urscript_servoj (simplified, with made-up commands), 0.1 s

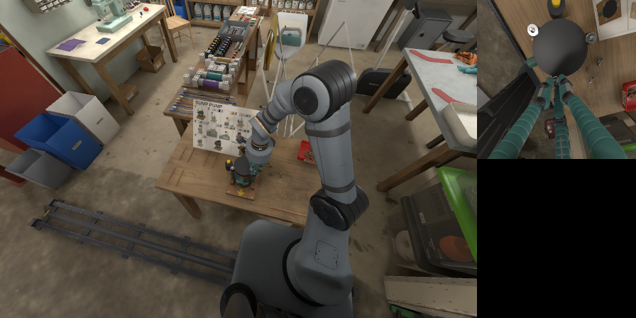R joints 9 -61 29 126 -6 29 113, 400 210 215, -1 0 -100, 94 34 -1, 15. Torso joints 915. Base. Head 15 57. Camera 7 186 915, 52 14 -84, 25 -97 0
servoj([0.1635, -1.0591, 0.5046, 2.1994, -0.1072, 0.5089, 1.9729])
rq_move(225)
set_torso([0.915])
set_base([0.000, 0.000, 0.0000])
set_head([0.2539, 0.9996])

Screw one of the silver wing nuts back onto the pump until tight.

servoj([0.1225, -1.0166, 0.4974, 2.2163, -0.1270, 0.5038, 2.4988])
rq_move(253)
